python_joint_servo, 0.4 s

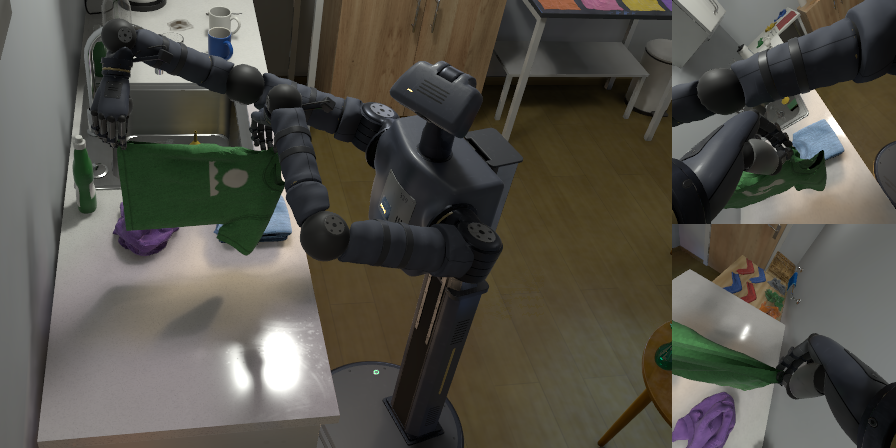R joints 103 29 -57 30 95 -101 -56, 660 -304 372, 0 0 -100, 42 91 0, 0, tips 16 47 121, 21 60 126, 4 56 125, -12 51 122, -27 53 110. L joints 103 -6 -68 87 104 -73 0, 330 -221 344, 0 0 -100, 16 99 0, 0, tips 17 -46 122, 22 -59 126, 5 -55 125, -12 -50 122, -28 -52 109. Torso joints 755. Base. Camera 917 1126 1434, -37 -65 -66, -91 41 11
right.servo_j([1.804, 0.508, -0.997, 0.526, 1.655, -1.770, -0.974])
right.gripper.move(0.000)
right.move_thumb(0.016, 0.047, 0.121)
right.move_index(0.021, 0.060, 0.126)
right.move_middle(0.004, 0.056, 0.125)
right.move_ring(-0.012, 0.051, 0.122)
right.move_little(-0.027, 0.053, 0.110)
left.servo_j([1.805, -0.113, -1.195, 1.520, 1.809, -1.276, -0.009])
left.gripper.move(0.000)
left.move_thumb(0.017, -0.046, 0.122)
left.move_index(0.022, -0.059, 0.126)
left.move_middle(0.005, -0.055, 0.125)
left.move_ring(-0.012, -0.050, 0.122)
left.move_little(-0.028, -0.052, 0.109)
torso.move(0.755)
base.move(0.000, 0.000, 0.000)

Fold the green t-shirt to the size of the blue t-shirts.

right.servo_j([1.833, 0.497, -1.000, 0.497, 1.649, -1.782, -0.970])
right.move_thumb(0.021, 0.081, 0.099)
right.move_index(0.020, 0.033, 0.114)
right.move_middle(0.005, 0.045, 0.120)
left.servo_j([1.866, -0.113, -1.217, 1.490, 1.872, -1.254, -0.023])
left.move_thumb(0.022, -0.081, 0.099)
left.move_index(0.019, -0.032, 0.114)
left.move_middle(0.004, -0.044, 0.120)
left.move_ring(-0.012, -0.051, 0.122)
base.move(0.000, 0.000, -0.001)
